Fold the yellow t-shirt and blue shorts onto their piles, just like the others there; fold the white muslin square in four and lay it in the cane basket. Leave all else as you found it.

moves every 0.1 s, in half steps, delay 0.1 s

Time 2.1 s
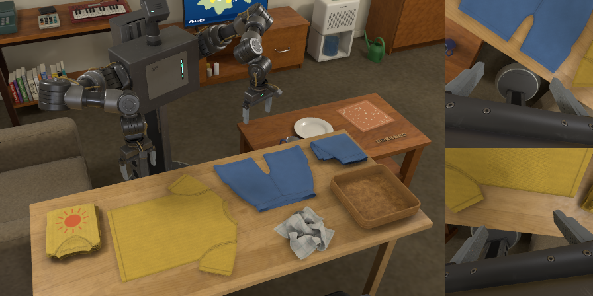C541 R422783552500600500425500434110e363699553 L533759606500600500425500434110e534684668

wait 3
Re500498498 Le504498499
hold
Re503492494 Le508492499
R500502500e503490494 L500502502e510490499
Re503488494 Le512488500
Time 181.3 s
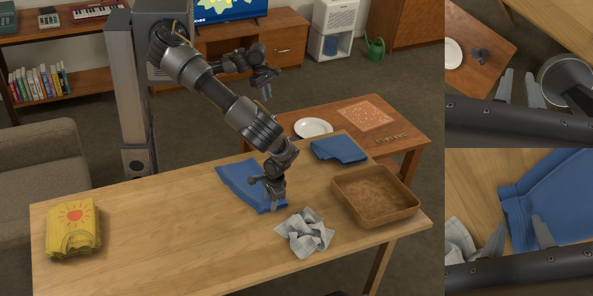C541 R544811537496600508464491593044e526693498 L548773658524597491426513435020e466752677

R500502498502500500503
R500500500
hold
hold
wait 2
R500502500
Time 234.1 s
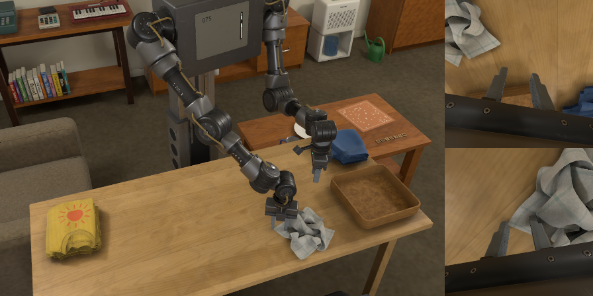C541 R550814510500600500598500483035e492720538 L586788549500600500507500600038e555745618

R500504500
R502506500
R500506500
R500506500
R498506500500500500497
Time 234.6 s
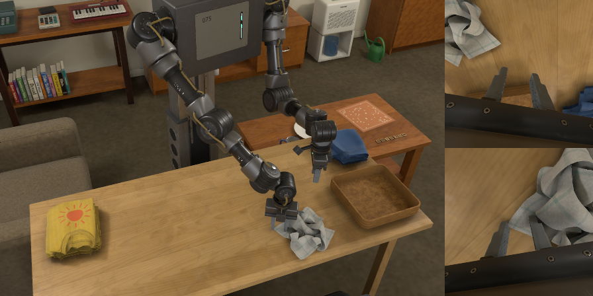C541 R551815510500600500598500483035e493719538 L586788549500600500507500600038e555745618

R498506500500500500490
R498506500500500500504
R500506500500500500505
hold
R502506500500500502490
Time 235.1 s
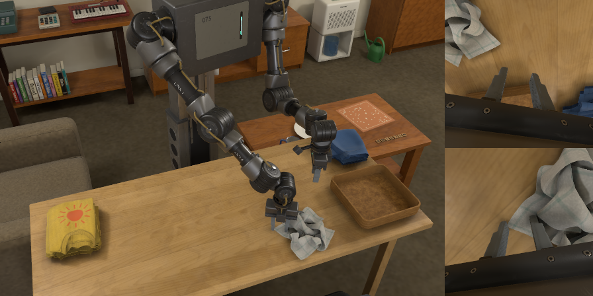C541 R551815509500600500598499483036e494718538 L586788549500600499507501600038e555745618

hold
R504506503500500500494
R502504500
R502504500500500500496
R502504500
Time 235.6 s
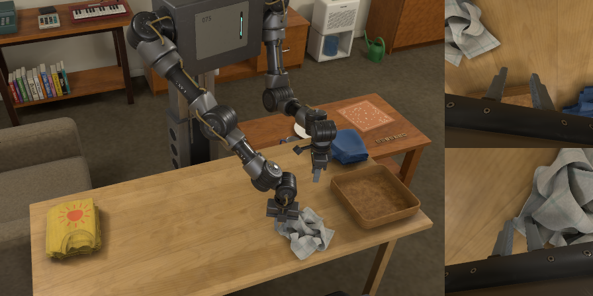C541 R552815509500600500598499483017e496716538 L586788549500600499507500600038e555745618

R504504501500500500496
R504504501
R504504501500500500497
R504506501
R502506500500500502497
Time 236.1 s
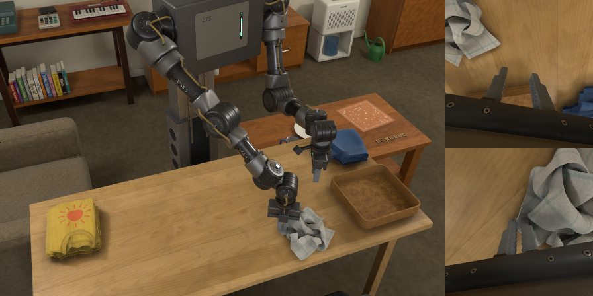C541 R553815509501600500598499483009e499714539 L586788549500600499507500600038e555745618

R502504502
R500506502500500500504
hold
hold
hold
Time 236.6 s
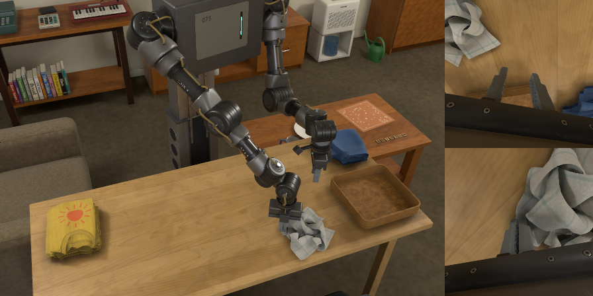C541 R554815509501600500598499483004e500714540 L586788549500600499507501600038e555745618

hold
hold
R498506502502500502495
Re503504510
hold
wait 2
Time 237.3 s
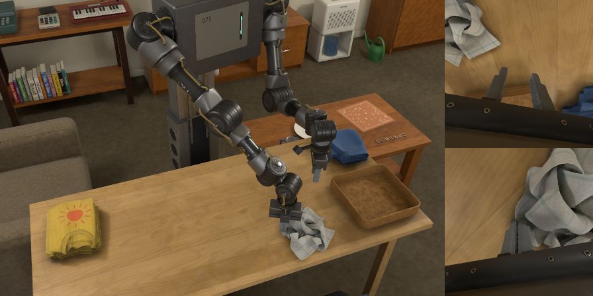C541 R554815509500600500599500483002e501714541 L586788549500600499507501600038e554746618

R496506501500500500500
hold
hold
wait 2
R494494497500502500500e461546504
R486486500e432576512
